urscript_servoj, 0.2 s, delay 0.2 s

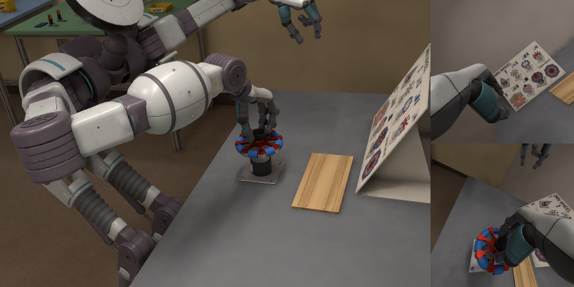R joints 142 44 -97 120 102 -52 -1, 613 11 138, 1 -1 -100, 25 97 -1, 41, tips 21 27 153, 34 89 154, 9 89 154. L joints 150 79 -84 133 66 -79 55, 639 329 302, 32 6 -94, -95 0 -32, 22, tips 21 -29 153, 22 -87 155, 9 -55 92. Torso joints 285. Camera 1196 -1034 815, -49 71 -50, 85 50 -13
servoj([2.4777, 0.7736, -1.6917, 2.0932, 1.7771, -0.8991, -0.0217]) # right
rq_move(167) # right
set_thumb([0.021, 0.027, 0.153]) # right
set_index([0.034, 0.089, 0.154]) # right
set_middle([0.009, 0.089, 0.154]) # right
servoj([2.6191, 1.3748, -1.4687, 2.3263, 1.1529, -1.3731, 0.9637]) # left
rq_move(208) # left
set_thumb([0.021, -0.029, 0.153]) # left
set_index([0.022, -0.087, 0.155]) # left
set_middle([0.009, -0.055, 0.092]) # left
set_torso([0.285])

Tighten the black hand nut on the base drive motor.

servoj([2.3120, 0.6755, -1.5433, 1.8768, 2.1593, -1.1904, -0.8587]) # right
rq_move(166) # right
set_thumb([0.021, 0.027, 0.154]) # right
servoj([2.6072, 1.3786, -1.4775, 2.3303, 1.1411, -1.3636, 0.9684]) # left
rq_move(207) # left
set_thumb([0.021, -0.028, 0.153]) # left
set_index([0.022, -0.086, 0.154]) # left
set_torso([0.291])
